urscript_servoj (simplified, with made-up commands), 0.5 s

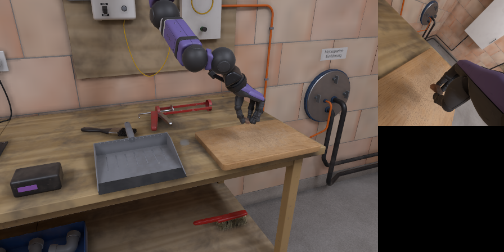R joints 85 7 66 -68 -50 -28, 217 -306 950, 0 -1 -100, 99 10 0, 12, tips 15 31 122, 21 60 122, 4 56 122, -12 54 120, -28 56 107. Torso joints 593. Base. Camera -251 -1042 1294, 31 87 -40, 94 -34 -1
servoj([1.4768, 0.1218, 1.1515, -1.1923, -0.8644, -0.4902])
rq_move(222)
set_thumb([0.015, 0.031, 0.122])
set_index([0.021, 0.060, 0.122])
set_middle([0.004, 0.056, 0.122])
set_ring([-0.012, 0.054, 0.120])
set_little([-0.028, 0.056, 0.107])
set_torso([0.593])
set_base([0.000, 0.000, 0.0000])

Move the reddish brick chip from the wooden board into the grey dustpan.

servoj([1.7703, -0.0593, 1.4809, -1.3144, -0.8961, -0.2529])
rq_move(255)
set_thumb([0.016, 0.045, 0.117])
set_index([0.020, 0.053, 0.120])
set_middle([0.004, 0.052, 0.120])
set_ring([-0.012, 0.054, 0.119])
set_little([-0.028, 0.057, 0.108])
